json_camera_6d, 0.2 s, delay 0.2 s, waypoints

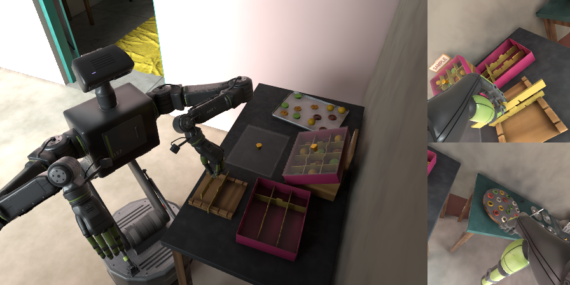R -295 260 917, 2 72 69, 67 51 -54, 96, tips 15 -12 123, 21 106 124, 4 106 125, -13 107 122, -28 104 102. L -2 114 1216, 8 75 66, -89 -24 38, 0, tips 15 -40 124, 24 -54 126, 6 -54 125, -10 -43 55, -22 -42 51. Base. Camera 1053, -2 -72 -69
{"right": {"position": [-0.295, 0.260, 0.917], "rotation": [0.742, -0.473, 0.475, 0.670, 0.506, -0.543], "gripper": 0.096, "thumb": [0.015, -0.012, 0.123], "index": [0.021, 0.106, 0.124], "middle": [0.004, 0.106, 0.125], "ring": [-0.013, 0.107, 0.122], "little": [-0.028, 0.104, 0.102]}, "left": {"position": [-0.002, 0.114, 1.216], "rotation": [-0.441, 0.621, -0.648, -0.894, -0.242, 0.376], "gripper": 0.000, "thumb": [0.015, -0.040, 0.124], "index": [0.024, -0.054, 0.126], "middle": [0.006, -0.054, 0.125], "ring": [-0.010, -0.043, 0.055], "little": [-0.022, -0.042, 0.051]}, "base": [0.000, 0.000, 0.000]}

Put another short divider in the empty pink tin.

{"right": {"position": [-0.297, 0.259, 0.918], "rotation": [0.742, -0.473, 0.475, 0.670, 0.506, -0.543], "gripper": 0.096, "thumb": [0.015, -0.012, 0.123], "index": [0.021, 0.106, 0.124], "middle": [0.004, 0.106, 0.125], "ring": [-0.013, 0.107, 0.122], "little": [-0.028, 0.104, 0.102]}, "left": {"position": [-0.004, 0.113, 1.217], "rotation": [-0.441, 0.621, -0.648, -0.894, -0.243, 0.376], "gripper": 0.000, "thumb": [0.016, -0.051, 0.120], "index": [0.023, -0.048, 0.123], "middle": [0.006, -0.049, 0.124], "ring": [-0.011, -0.044, 0.055], "little": [-0.021, -0.041, 0.051]}, "base": [0.000, 0.000, 0.000]}
